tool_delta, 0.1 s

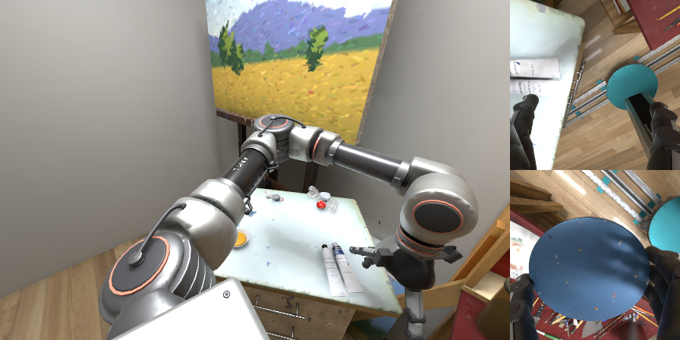R 555 421 -326, 0 100 0, -99 0 15, 126, tips 0 -80 142, 23 63 147, 0 65 146, -23 62 147. L 268 411 224, 0 100 0, 0 0 -100, 126, tips 0 75 145, 23 -102 130, 0 -74 147, -23 -102 130. Base. Head 60 28. Camera 1417, 0 47 88, 100 0 0

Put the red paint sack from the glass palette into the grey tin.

R500499501500500500486t500525508i500486502m500481503r500485502 L501500500500500500500t500500500i500500500m500501500r500500500 B495528502 E500500
